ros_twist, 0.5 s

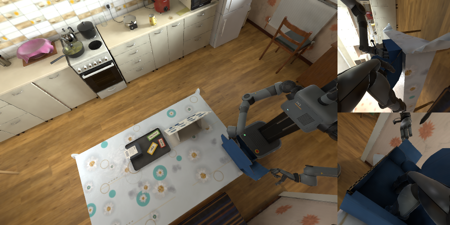R 596 -33 20, 8 1 -100, -4 100 1, 47, tips 17 15 124, 26 78 125, 6 78 124, -15 79 121. L 503 304 98, 85 5 -53, -6 100 -1, 57, tips 17 2 123, 28 -98 125, 6 -44 75, -13 -40 67. Base. Camera 1182 35 1403, -13 -43 -89, -90 42 -7

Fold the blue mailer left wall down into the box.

right_twist: {linear: {x: 0.000, y: 0.000, z: 0.000}, angular: {x: 0.00, y: 0.00, z: 0.00}}
right_gripper: {position: 0.046}
right_thumb: {thumb_x: 0.000, thumb_y: 0.000, thumb_z: 0.000}
right_index: {index_x: 0.000, index_y: 0.000, index_z: 0.000}
right_middle: {middle_x: 0.000, middle_y: 0.000, middle_z: 0.000}
right_ring: {ring_x: 0.000, ring_y: 0.000, ring_z: 0.000}
left_twist: {linear: {x: 0.022, y: -0.091, z: 0.076}, angular: {x: -0.19, y: 0.58, z: -0.08}}
left_gripper: {position: 0.068}
left_thumb: {thumb_x: 0.000, thumb_y: 0.015, thumb_z: 0.000}
left_index: {index_x: 0.000, index_y: -0.014, index_z: -0.002}
left_middle: {middle_x: 0.000, middle_y: 0.000, middle_z: 0.000}
left_ring: {ring_x: 0.000, ring_y: 0.000, ring_z: 0.000}
cmd_vel: {linear: {x: 0.000, y: 0.000}, angular: {z: 0.000}}
